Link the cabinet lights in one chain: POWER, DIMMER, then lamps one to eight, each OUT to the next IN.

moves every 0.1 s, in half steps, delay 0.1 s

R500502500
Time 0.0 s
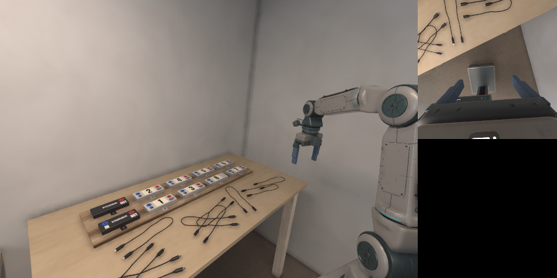C517 R610586450500600499592500539110e620512365

B505500503
B518500510
B534501519
B546501526
B550501528
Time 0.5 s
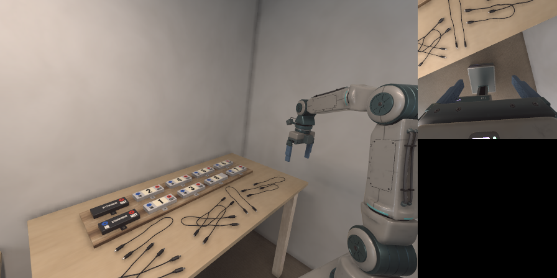C517 R602586458500600500591500542110e617512371

B545501524
B532501518
B515500508
B503500503
B500500506
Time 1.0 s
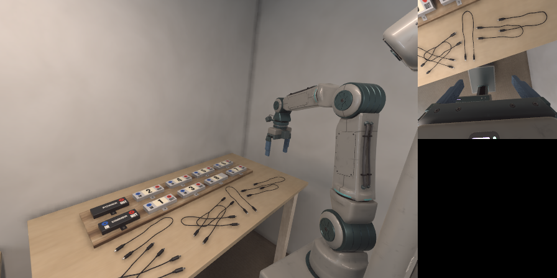C517 R587586472500600499588500548110e606512388

B502500514
B505500522
B506500529
B508500535
R498502499 B509501540
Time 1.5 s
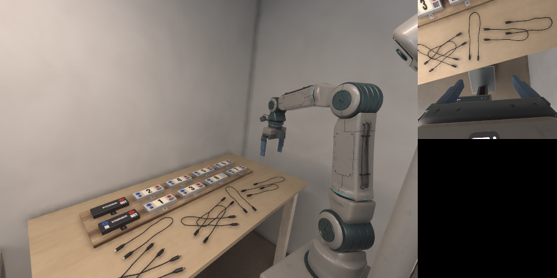C517 R579586471500600499584500554110e603512388

B510501545
B511501550
B513501555
B514501560
R497502500 B515501564
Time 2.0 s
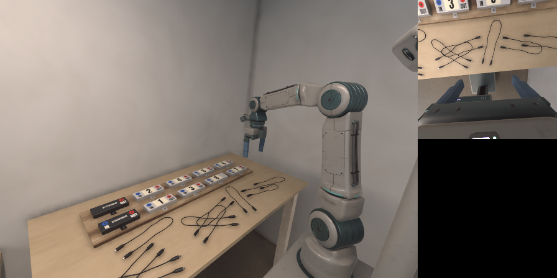C517 R555586468500600499573500568110e595512390

B516501568
B517501573
B517501576
B518502579
B518502582
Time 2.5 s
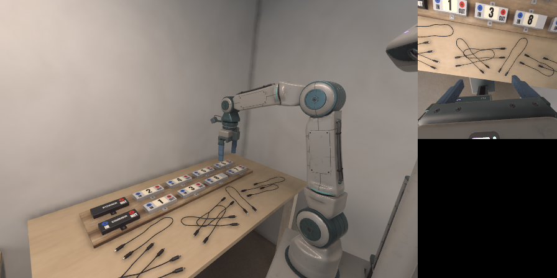C517 R522586455500600499553500585110e582512391

B519502584
B519502584
B520502585
B520502587
B520502588
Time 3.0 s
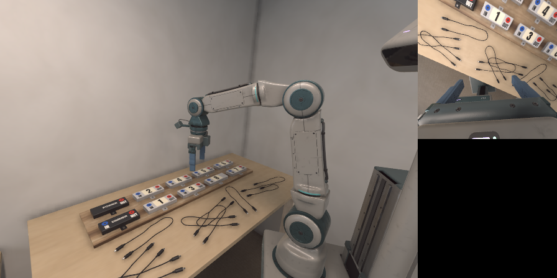C517 R490586429500600500524500597110e566512387

B520502587
B520502586
B519502585
B519502584
B518502582
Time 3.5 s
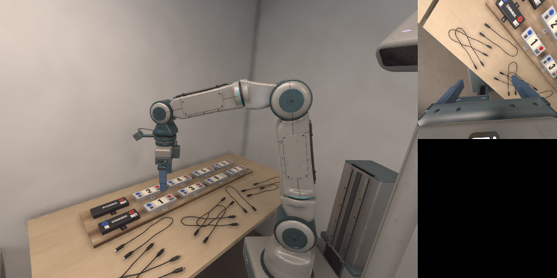C517 R467586394501600500492500600110e552512378

B518502579
B517502576
B517502573
B516502570
B515502566
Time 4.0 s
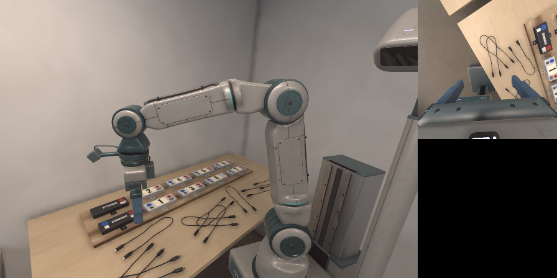C517 R456586358501600500464500593110e543512367

B513502561
B512502556
B511502551
B511502546
B509502540
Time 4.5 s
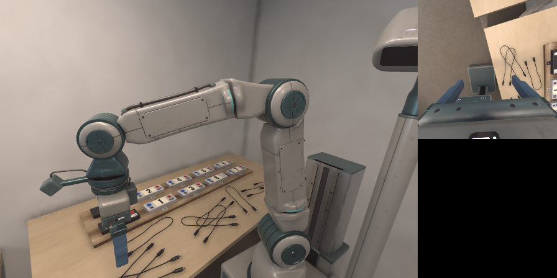C517 R455586330501600500445500584110e538512357

R499502502 B508502535
B506502529
B505501524
B503501517
R500502503 B502501512
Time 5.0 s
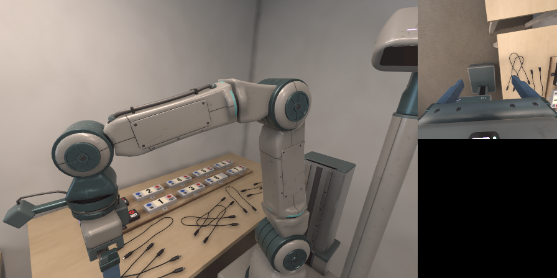C517 R457586316501600500436500577110e536512351

hold
hold
hold
R498502509501510498460 B500500500
R495502516504520495460
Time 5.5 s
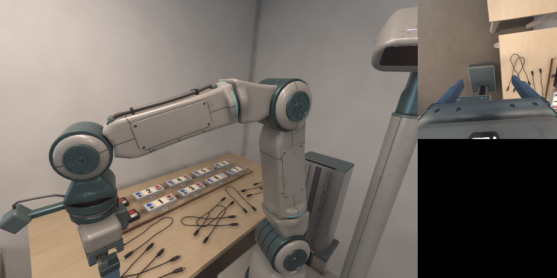C517 R457586315501600500436500577109e536512350

R490504527505528494460
R488508533504534491460
R488510539506538489464
R487512540506538489500
R485514544504538491500
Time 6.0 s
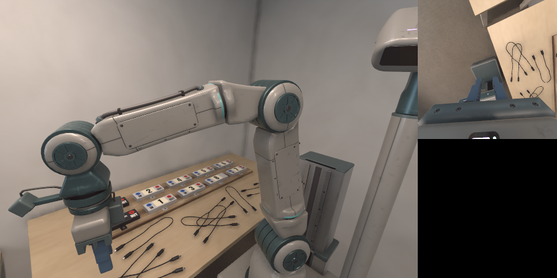C517 R455587323509600504461500592026e532513350

R485516544503538490500
R482518547501538488500
R482520547501536488500
R483520550501536488500
R483522550501538488500
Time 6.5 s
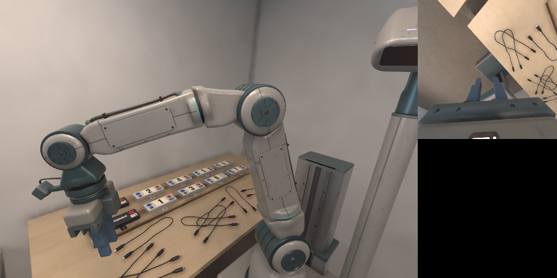C517 R450591335520598501494500600026e524515351

R482526551500538490500
R480528553498538489500
R482528551498536489500
R480530553497536490500
R480532553496538489500
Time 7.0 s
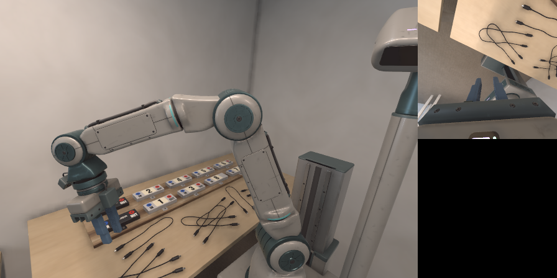C517 R445597348529595492528500596026e514518353

R479532554496538489500
R479534554494538491500
R480534553494536491500
R480534553493536492500
R479538552493538492500
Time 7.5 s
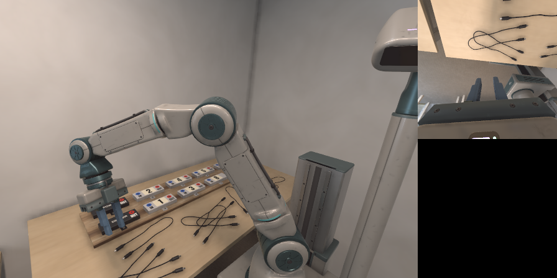C517 R440605362532592477559500581026e504524359

R480538553493538492500
R482540551493538492500
R480540550492538494500
R481540548491538496500
R481542548489536494500
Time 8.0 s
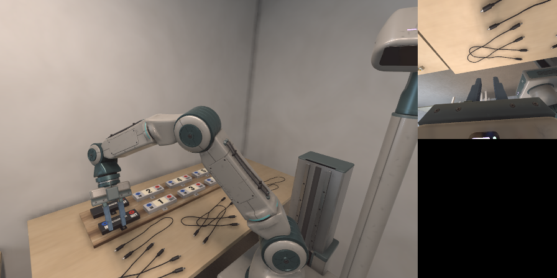C517 R434615376527587460583500555026e495531367

R482542547491536496500
R482542544491538496500
R483542542490538497500
R484544541488538499500
R483544540488538499500
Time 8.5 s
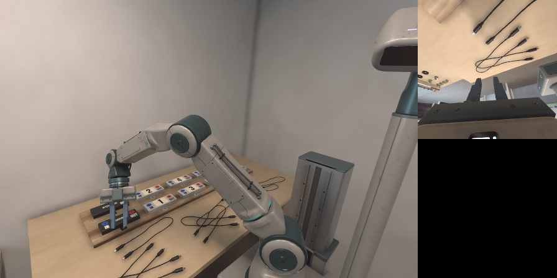C517 R429626388514582444597500524026e489539377

R485542536488538499500
R486544535490536500500
R489544532490538500500
R488544529489538502500
R490542527490538503500
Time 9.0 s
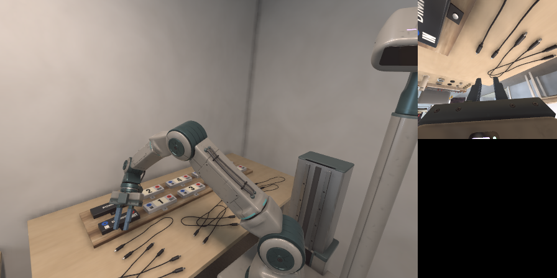C517 R426637397494576435599499490026e486545387

R490544523490538503500
R493542520489538504500
R494542515489538504500
R496542512491536506500
R497540508491534506500
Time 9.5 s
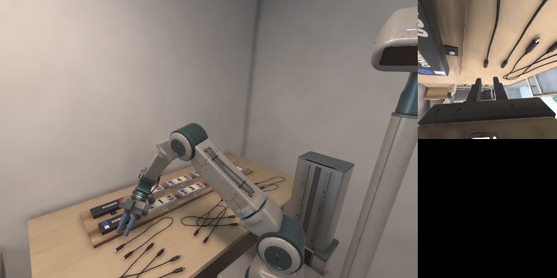C517 R423648402469568434590500457026e487548394

R498532506494528505500
R499522504496520502500
R500512500499510502500
hold
hold
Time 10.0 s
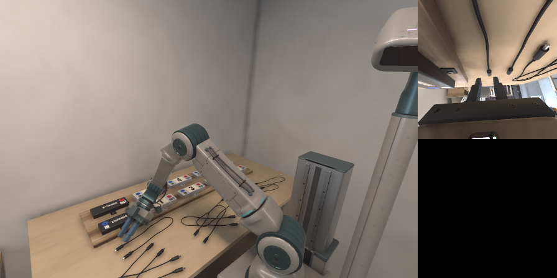C517 R423654403455565439580500441026e488549397

R500500500500500500500
hold
R498504493
R495510486500498500500
R494514481
R493516482500498500500
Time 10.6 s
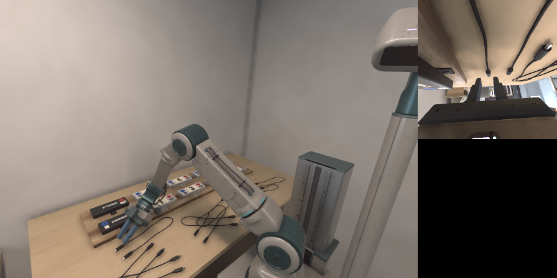C517 R422655401455565438581500441026e488550397

R495520486
R498524493
R500520497
R500514500
hold
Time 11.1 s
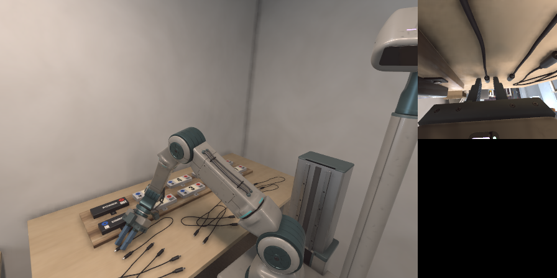C517 R421659399455565438581500442026e486552397

hold
R500504500500500500493
hold
hold
hold
R500504500500500500480
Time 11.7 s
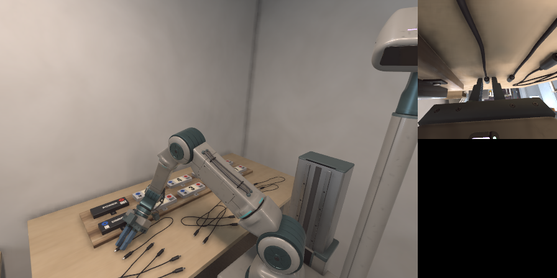C517 R422660399456564438581500442020e486553397

hold
hold
hold
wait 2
R497490500504498498500
R496474502509496494500
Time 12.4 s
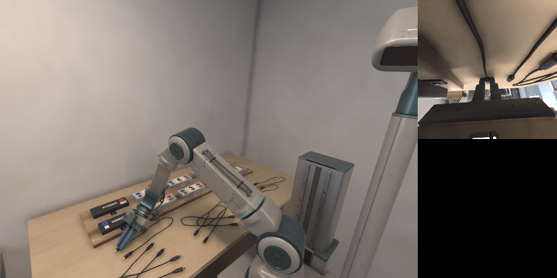C517 R422660399456564438581500442010e486553397

R494462505518494489500
R491460508525490484500
R487462510530488480500
R483464512532488481500
R481468516532488481500
